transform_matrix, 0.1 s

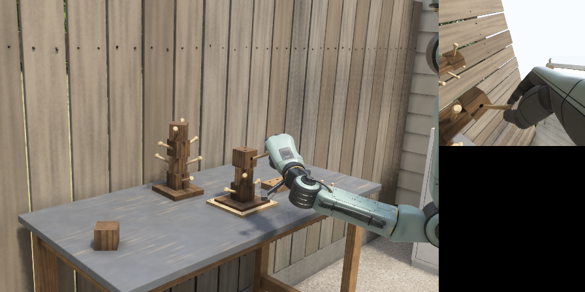R 559 108 205, 81 -50 -31, 39 6 92, 2, tips 19 41 148, 22 71 150, 8 53 78, -13 51 69. Camera -493 1048 569, 79 -56 -24, -57 -82 4
matrix: 0.441 0.392 0.807 0.559 0.863 0.060 -0.501 0.108 -0.244 0.918 -0.312 0.205; gripper: 0.002; thumb: 0.019 0.041 0.148; index: 0.022 0.071 0.150; middle: 0.008 0.053 0.078; ring: -0.013 0.051 0.069

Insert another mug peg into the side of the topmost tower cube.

matrix: 0.438 0.388 0.811 0.559 0.865 0.062 -0.497 0.108 -0.243 0.920 -0.309 0.205; gripper: 0.000; thumb: 0.020 0.047 0.147; index: 0.022 0.065 0.148; ring: -0.013 0.051 0.070
